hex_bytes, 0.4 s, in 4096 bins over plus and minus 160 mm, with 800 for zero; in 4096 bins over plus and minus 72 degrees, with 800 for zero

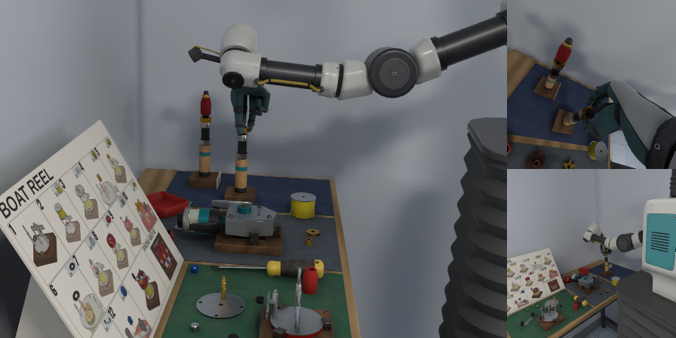R -9 353 1405, 0 100 0, 28 0 96, 30, tips 14 24 124, 24 69 125, 6 69 126, -10 41 60, -22 40 55. Base. Camera 1334, 1 31 95, 100 -4 0

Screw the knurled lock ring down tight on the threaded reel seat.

7FB8018038077FD524B0C8008008008008008008008008008017FF82680B7FF80F800800800
